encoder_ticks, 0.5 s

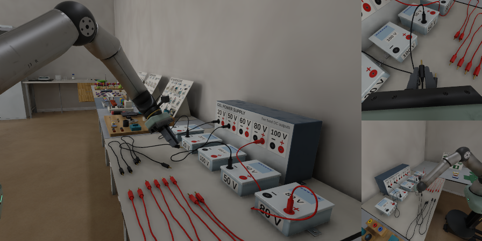R joints -19 51 13 82 -62 66 -54, 655 139 88, 33 -61 -72, -88 -48 0, 13. Torso joints 501. Base. Camera 236 -508 375, 55 80 -25, 83 -56 3
1837,2628,2196,2984,1339,2794,1430,13,501,0,0,2048

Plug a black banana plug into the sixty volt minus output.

1930,2517,2248,3009,1285,2685,1183,0,501,0,0,2048
